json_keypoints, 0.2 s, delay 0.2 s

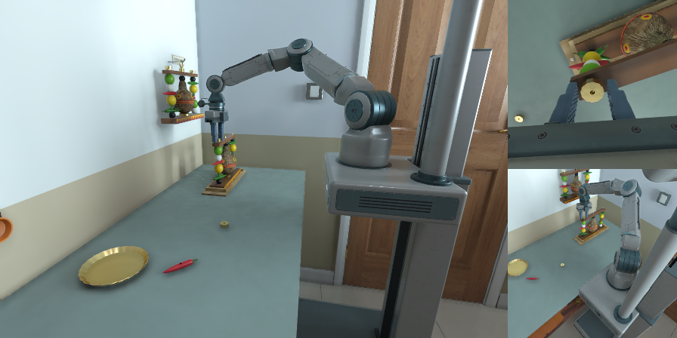R 615 -217 235, 0 0 -100, -27 -96 0, 36. Base. Camera 229 862 434, 20 -94 -28, -98 -21 1
{"arm": {"points": [614.4, -216.5, 355.4, 622.4, -189.8, 235.3, 607.4, -243.9, 235.4]}, "base": [0.0, 0.0, 0.000]}

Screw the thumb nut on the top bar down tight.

{"arm": {"points": [614.3, -216.1, 355.4, 617.3, -206.7, 235.3, 612.4, -226.2, 235.4]}, "base": [0.1, 0.0, 0.000]}
